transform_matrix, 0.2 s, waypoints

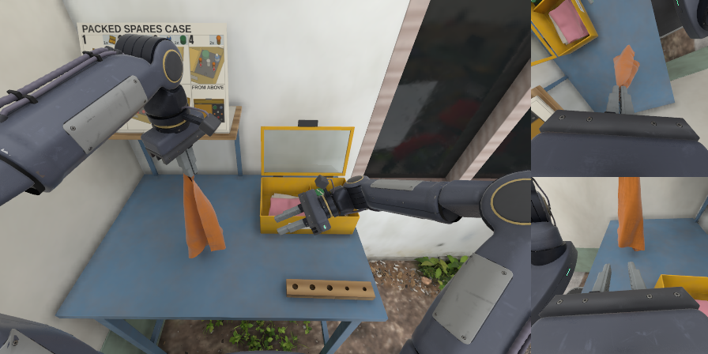R 430 -42 194, -14 90 -41, 99 15 0, 31. L 435 165 384, 13 0 -99, -85 52 -11, 2. Base. Head 0 41. Camera 57 -1 697, 75 0 -66, 0 -100 0
right matrix: -0.061 0.988 -0.142 0.430 0.406 0.154 0.901 -0.042 0.912 -0.003 -0.411 0.194; gripper: 0.031
left matrix: -0.512 -0.850 0.127 0.435 -0.856 0.516 0.001 0.165 -0.066 -0.108 -0.992 0.384; gripper: 0.002
base: 0.000 0.000 0.000
head: 0.001 0.722

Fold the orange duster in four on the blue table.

right matrix: -0.060 0.988 -0.142 0.431 0.407 0.154 0.900 -0.042 0.911 -0.003 -0.412 0.194
left matrix: -0.549 -0.826 0.126 0.431 -0.833 0.553 -0.004 0.155 -0.066 -0.108 -0.992 0.391; gripper: 0.006
